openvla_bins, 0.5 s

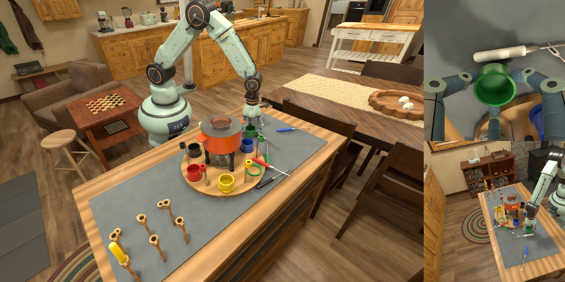R 200 -62 1028, 6 80 60, -11 60 -79, 52, tips 0 -34 146, 30 17 147, -29 17 147. Base. Camera 639, -6 -79 -61

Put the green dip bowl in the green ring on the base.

147 96 53 128 123 124 67 128 128 128 128 128 128 128 128 128 128 128 128
